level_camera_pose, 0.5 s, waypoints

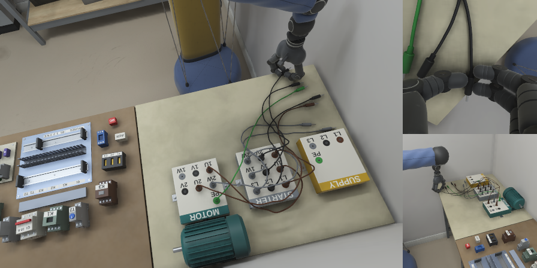R 271 846 622, 1 100 0, -73 1 69, 7, tips 0 -15 157, 15 14 158, -15 15 159. Camera 846, -8 92 39, 100 9 0
R568711406501600500427501569007t500500500i500500500m500500500

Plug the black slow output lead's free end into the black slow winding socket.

R567694397506600498455504589000t500517491i500485493m500485493
